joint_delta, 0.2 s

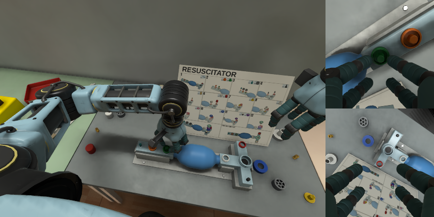R joints 121 44 -106 107 -67 90 104, 437 -156 273, 0 0 -100, -72 70 0, 45, tips 19 -31 132, 19 31 131, -19 31 131, -19 -31 131. L joints 58 42 -70 124 -111 101 149, 365 114 92, 0 0 -100, 29 96 0, 19, tips 19 17 130, 19 -18 131, -19 -18 132, -19 17 132. Torso joints 669. Base. Camera 123 32 584, 58 27 -77, 42 -91 0

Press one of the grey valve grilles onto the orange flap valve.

R463548489550452476350501t500500500i500501500m500501500r500499500 L518529531512540518483503t500503500i500497500m500497499r500504499 B500500500
